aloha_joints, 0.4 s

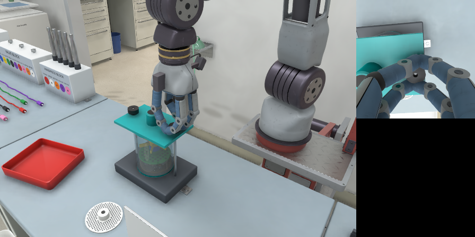R joints 16 5 116 0 59 -104, 704 -117 181, 0 0 -100, 3 100 0, 0, tips 20 2 144, 18 7 148, -18 1 145, -18 -6 147. Torso joints 355. Base. Camera 1080 207 511, -65 -54 -53, -64 77 0
[0.279, 0.089, 2.030, -0.004, 1.022, -1.816, 0.00, 0.020, 0.002, 0.144, 0.018, 0.007, 0.148, -0.018, 0.001, 0.145, -0.018, -0.006, 0.147, 0.355, 0.000, 0.000, 0.000]

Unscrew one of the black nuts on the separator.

[0.278, 0.090, 2.030, -0.003, 1.027, -2.737, 0.00, 0.019, 0.006, 0.140, 0.018, -0.013, 0.136, -0.018, -0.012, 0.137, -0.018, 0.012, 0.136, 0.355, 0.000, 0.000, 0.000]
